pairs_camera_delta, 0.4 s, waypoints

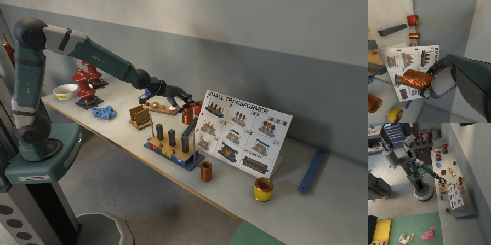R 12 -59 1016, 64 76 11, 48 -51 71, 43, tips 15 16 125, 21 74 125, 4 74 126. Base. Camera 814, -4 -82 -57

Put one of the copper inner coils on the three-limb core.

position x=-1 y=+7 z=+4 rotation rx=-0.1 ry=+0.1 rz=-0.1 grip=-15 thumb thumb_x=-1 thumb_y=+14 thumb_z=-2 index index_x=+0 index_y=-9 index_z=-1 middle middle_x=+0 middle_y=-5 middle_z=-1
